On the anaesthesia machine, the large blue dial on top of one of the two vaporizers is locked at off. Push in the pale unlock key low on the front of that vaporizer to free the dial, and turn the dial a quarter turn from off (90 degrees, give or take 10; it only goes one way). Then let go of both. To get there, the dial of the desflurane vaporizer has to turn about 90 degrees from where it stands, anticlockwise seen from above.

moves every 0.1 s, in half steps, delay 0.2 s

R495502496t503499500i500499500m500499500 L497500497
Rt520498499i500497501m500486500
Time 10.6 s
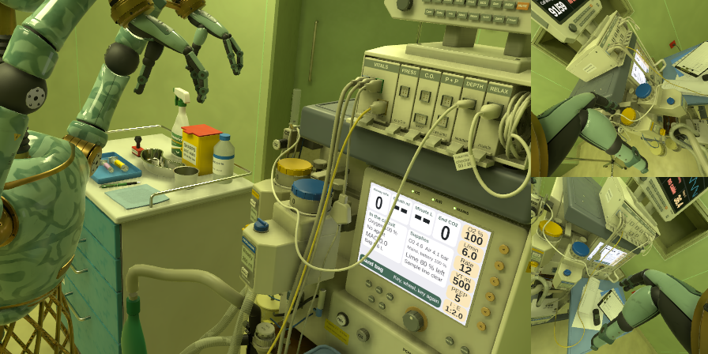C521 R467536439500600500600500491081t513490603i518589604m503590605e419534414 L477536506500600500400500509081t513510603i518411604m503411605e425537518

Rt520498498i500485503m500477500
Rt520499497i501477503m499483502
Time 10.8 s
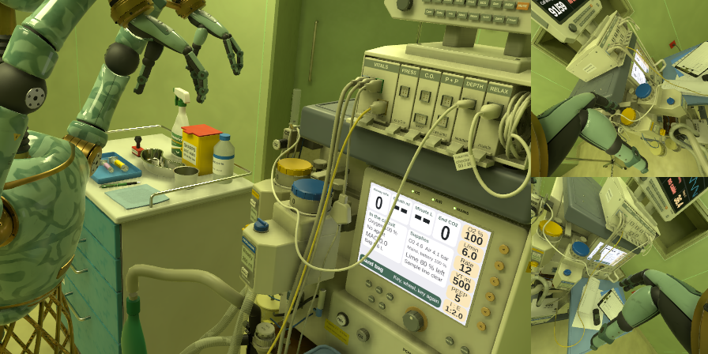C521 R467536439500600500600500491081t519489603i518588605m503586605e419534414 L477536506500600500400500509081t513510603i518411604m503411605e425537518

Rt518500496i501477502m500479496
Rt516501496i500477499m501479494
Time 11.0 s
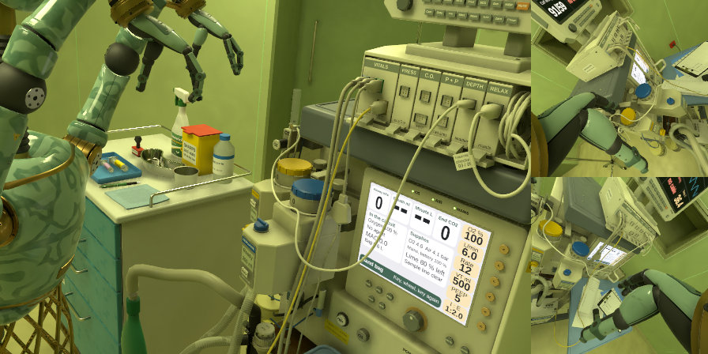C521 R467536439500600500600500491072t533488601i518575607m503570606e419534414 L477536506500600500400500509081t513510603i518411604m503411605e425537518

Rt516501495i499479497m501480493
Rt517502493i499481496m501482490
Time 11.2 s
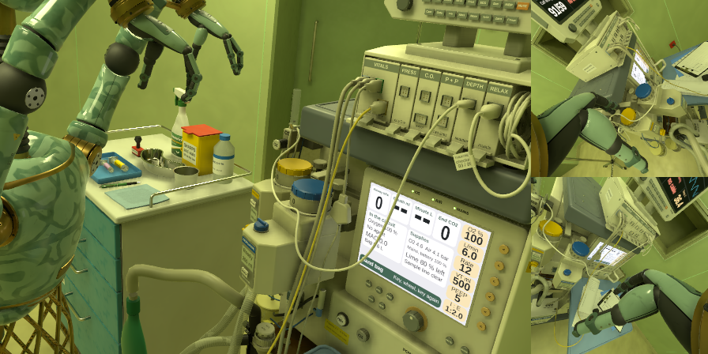C521 R467536439500600500600500491058t544488599i519560608m503557603e419534414 L477536506500600500400500509081t513510603i518411604m503411605e425537518

Rt517503491m500483488
Rt517503490i500494498m500485487
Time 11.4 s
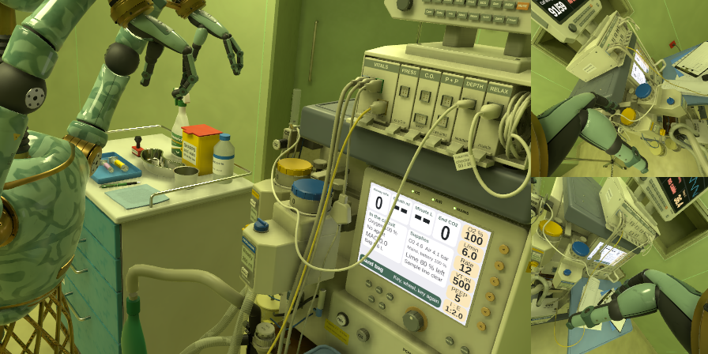C521 R467536439500600500600500491042t557489594i518545605m505543596e419534414 L477536506500600500400500509081t513510603i518411604m503411605e425537518

Rt515503490m500487486
Rt513503491m500489485
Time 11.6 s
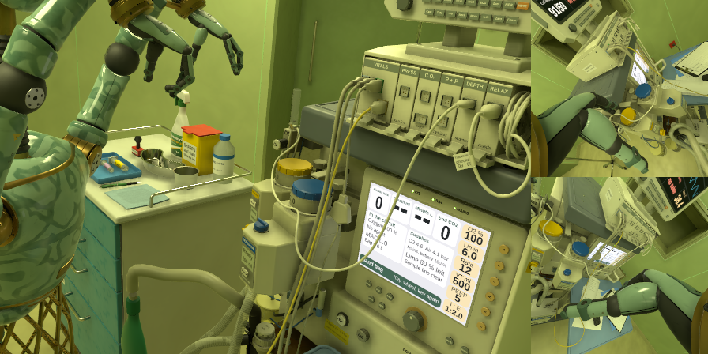C521 R467536439500600500600500491035t565491589i518542604m504535589e419534414 L477536506500600500400500509081t513510603i518411604m503411605e425537518

Rt513504489m500492485
Rt513506488m500496488
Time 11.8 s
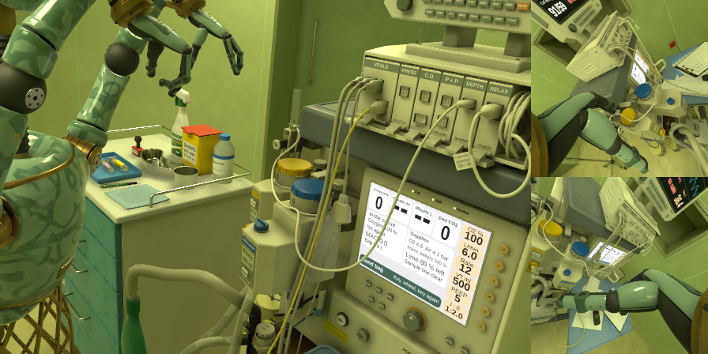C521 R467536439500600500600500491029t574493583i518541603m504527580e419534414 L477536506500600500400500509081t513510603i518411604m503411605e425537518

Rt512506486m500500491
Rt511507485m500502493
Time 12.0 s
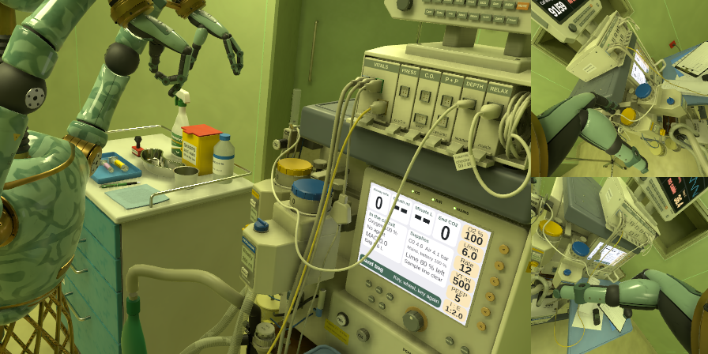C521 R467536439500600500600500491024t583496575i518541603m504524571e419534414 L477536506500600500400500509081t513510603i518411604m503411605e425537518

Rt510506486m500502494 Lt500503499i500496498m500498499
Rt507505488m500503494 Lt500510495i500488494m500492496
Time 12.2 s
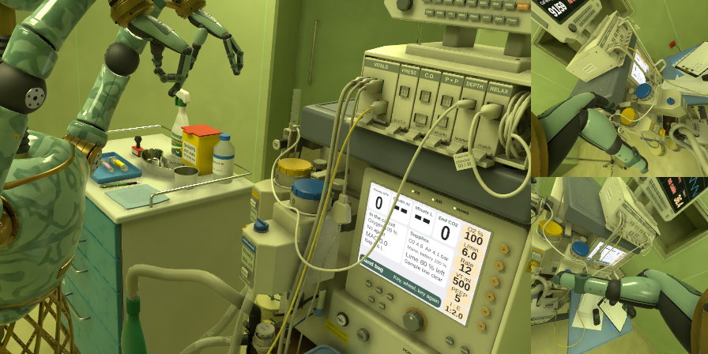C521 R467536439500600500600500491020t590500566i518541603m504525566e419534414 L477536506500600500400500509081t513510603i518411604m503411605e425537518

Rt506505489m500503495 Lt499516491i500483489m500485491
Rt506507487m500504495 Lt499516488i500482487m500484489
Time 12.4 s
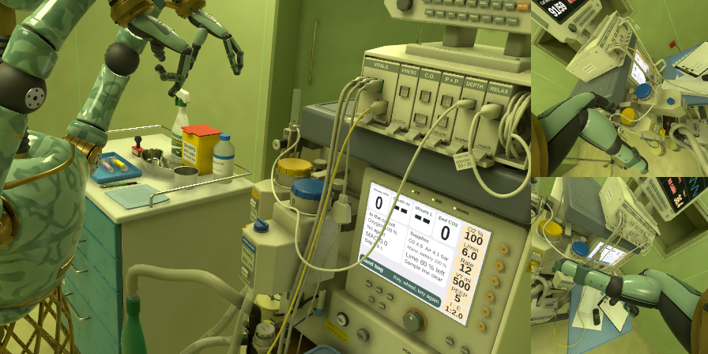C521 R467536439500600500600500491017t595504558i518541603m504526562e419534414 L477536506500600500400500509081t513514602i518408603m503408604e425537518

Rt505507486m500504495 Lt499511490m500490492
Rt505508484m500504496 Lt499506494i500495494m500492494
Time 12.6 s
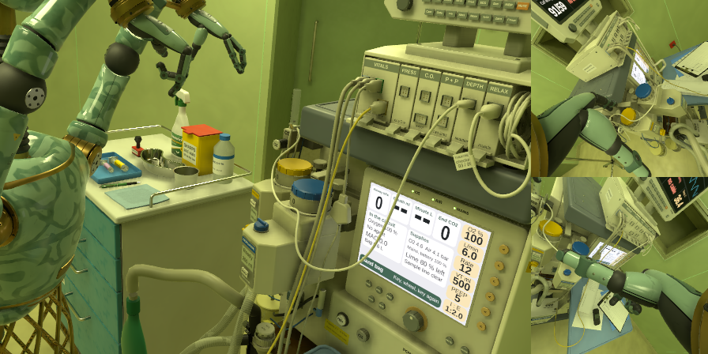C521 R467536439500600500600500491015t599507550i518541603m504529559e419534414 L477536506500600500400500509081t512525595i518396597m503397597e425537518

Rm500504497 Lt501503497i500497496
hold
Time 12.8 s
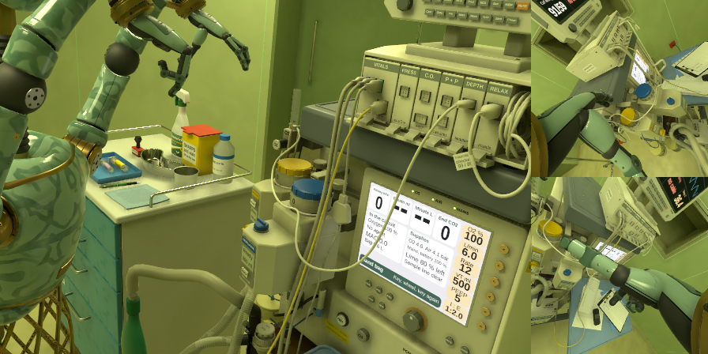C521 R467536439500600500600500491012t602512541i518541603m504532556e419534414 L477536506500600500400500509081t512530590i518392591m503392593e425537518

R501504498501500498500 L497502497501502498500t501497503i500505504m500506504
R510516496503498493500 L503508493502508496500t501496504i500504504m500506504
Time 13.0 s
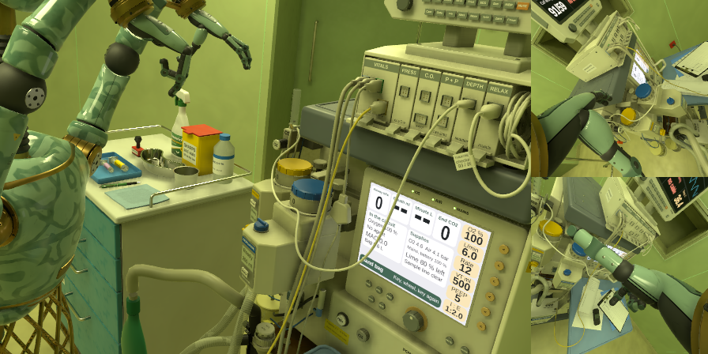C521 R467536439500600500600500491010t603515535i518541603m504534554e419534414 L477536506500600500400500509081t512531589i518390590m503389592e425537518

R518530492506494485500 L512514487503514493500t500496504i500504504m500506504
R528546490508492480500e494496409 L522522483506522490500t500497503i500505504m500505504
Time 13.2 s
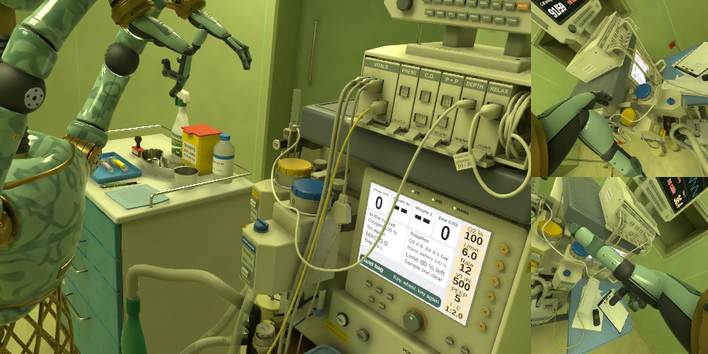C521 R469538439502600501600498492010t604515535i518541603m504534554e418533410 L477537505501600500401501511081t513529592i518394593m503394595e425538519

R536560491511490474500e512510408 L528530479508528486500i500505504
R539568494512488470500e523522412 L533534477509532484500t500498501
